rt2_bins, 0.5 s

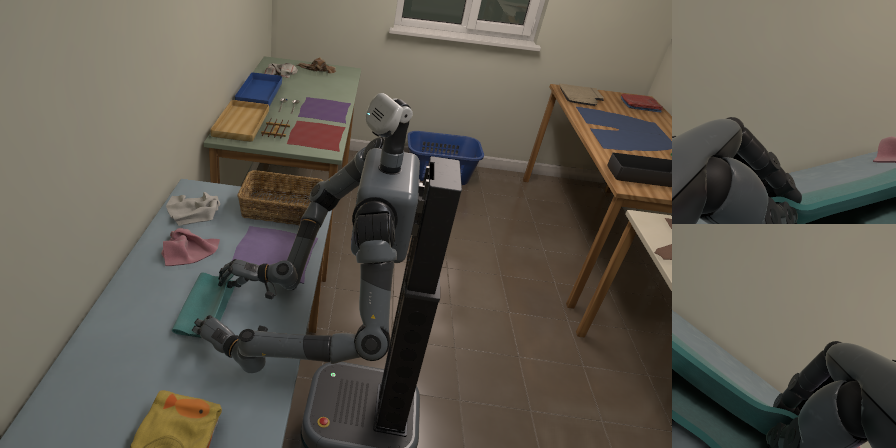R 546 64 834, 67 0 -74, 74 1 67, 0, tips 16 38 124, 24 54 125, 6 53 125, -13 52 121. L 531 278 848, 56 -58 -60, -74 -2 -67, 0, tips 13 -38 123, 24 -50 124, 6 -55 126, -13 -53 121. Base. Camera 62 1423 2098, 7 -82 -57, -98 -15 9

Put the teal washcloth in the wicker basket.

0 123 128 131 128 128 128 181 127 115 130 128 137 127 128 136 127 127 135 128 125 130 131 128 128 128 181 127 140 130 129 116 129 128 122 127 127 119 128 128 128 128
